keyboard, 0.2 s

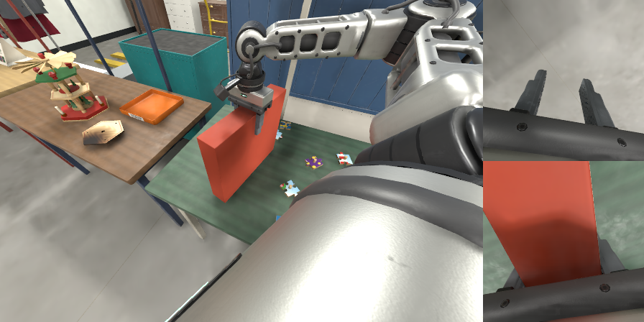R 20 311 390, 0 100 0, -79 0 61, 60. L -544 201 -49, 0 100 0, 31 0 -95, 44. Base. Head -40 51. Camera 546, 0 78 63, 100 0 0

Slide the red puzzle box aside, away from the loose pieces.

R> a15 f1 s6 e12 x3
